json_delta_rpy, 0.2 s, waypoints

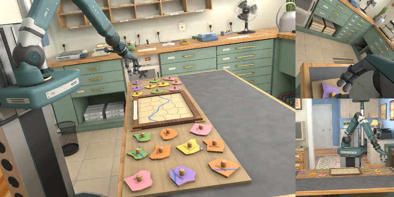R 272 483 79, -1 0 -100, 44 90 0, 14, tips 15 32 124, 24 61 125, 6 61 125. Camera 814 -698 377, -35 87 -34, 94 33 -12

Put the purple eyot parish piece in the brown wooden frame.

{"arm": {"position": {"x": 4.3, "y": 3.5, "z": -15.2}, "rotation": {"roll": 0.0, "pitch": -0.1, "yaw": -0.2}, "index": {"index_x": 0.0, "index_y": -0.4, "index_z": 0.4}, "middle": {"middle_x": 0.0, "middle_y": -0.1, "middle_z": 0.0}}}
